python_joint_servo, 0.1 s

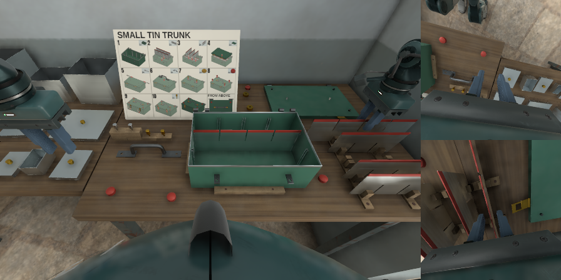R joints 96 56 -108 62 -81 80 -85, 534 -474 891, 0 -1 -100, 100 0 0, 28. L joints -28 116 31 124 109 -78 45, 354 307 990, 0 0 -100, 0 100 0, 30. Torso joints 359. Base. Head 0 48. Camera 108 0 1285, 67 0 -74, 0 -100 0
right.servo_j([1.670, 0.980, -1.878, 1.081, -1.420, 1.402, -1.488])
right.gripper.move(0.028)
left.servo_j([-0.483, 2.026, 0.539, 2.170, 1.911, -1.357, 0.790])
left.gripper.move(0.030)
torso.move(0.359)
base.move(0.000, 0.000, 0.000)
head.move(0.000, 0.839)

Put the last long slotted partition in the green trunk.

right.servo_j([1.643, 0.977, -1.879, 1.078, -1.422, 1.374, -1.487])
head.move(0.001, 0.839)
